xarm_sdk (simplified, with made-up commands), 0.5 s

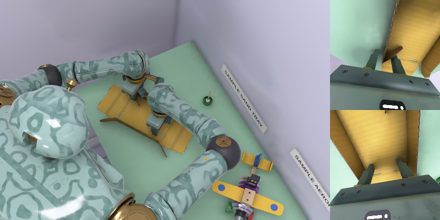R 413 -18 14, 0 0 -100, 98 17 0, 64. L 450 123 24, 1 0 -100, -99 -17 -1, 36. Base. Camera -59 -370 1383, 35 25 -90, 64 -77 3
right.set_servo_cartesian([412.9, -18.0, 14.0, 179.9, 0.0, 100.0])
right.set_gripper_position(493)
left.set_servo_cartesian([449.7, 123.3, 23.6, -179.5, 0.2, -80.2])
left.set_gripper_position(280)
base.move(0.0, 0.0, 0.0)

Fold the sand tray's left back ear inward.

right.set_servo_cartesian([413.0, -18.4, 7.8, 179.8, 0.1, 99.9])
right.set_gripper_position(496)
left.set_servo_cartesian([453.9, 108.7, 23.9, -179.6, 0.2, -80.2])
left.set_gripper_position(240)
base.move(0.1, 0.1, 0.0)
